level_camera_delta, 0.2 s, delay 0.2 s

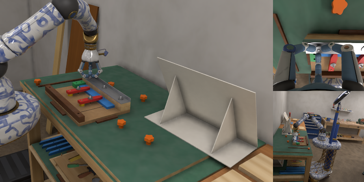R -199 516 1345, 0 100 0, 14 0 -99, 17, tips 0 -17 132, 14 8 132, -15 8 133. Base. Camera 593, 3 39 92, 100 -8 0

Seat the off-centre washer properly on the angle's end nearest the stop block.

R500500500500500500485t500501500i499499500m501500500 B500500500
